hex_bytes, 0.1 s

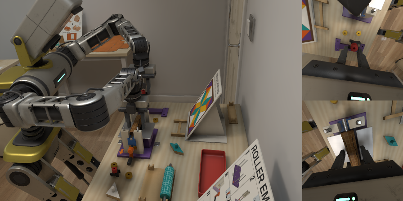R -106 564 820, 0 100 0, 98 0 -19, 48. L -73 507 992, 0 100 0, -98 0 19, 29. Base. Camera 1456, -4 49 87, 100 8 0

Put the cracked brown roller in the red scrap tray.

80080080080080080090D800800800800800800FC9800800800
